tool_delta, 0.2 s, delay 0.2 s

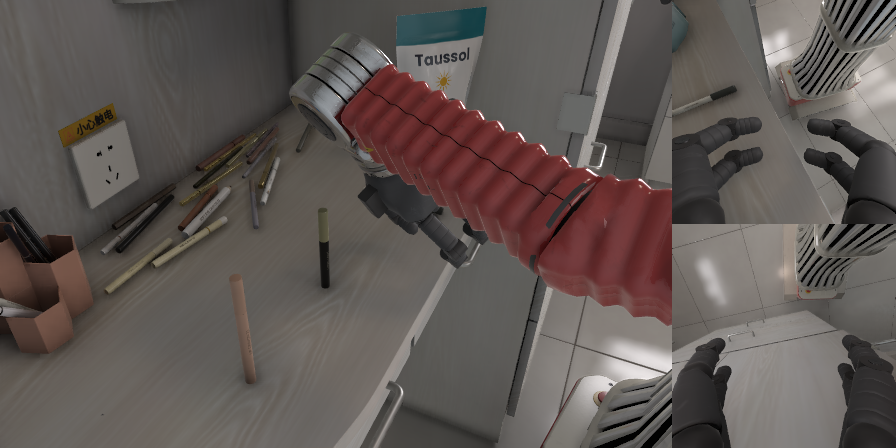R 545 207 935, 0 100 0, -62 0 -79, 126, tips 18 -74 147, 18 74 147, -18 74 147, -18 -74 147. L 115 378 532, 47 83 30, 55 -1 -83, 44, tips 18 30 131, 18 -30 131, -18 -30 131, -18 30 131. Camera 1178, -1 57 82, 100 2 0

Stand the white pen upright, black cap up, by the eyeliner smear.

R500500500 L523445527474466561501t500500501i500501500m500500500r500500500
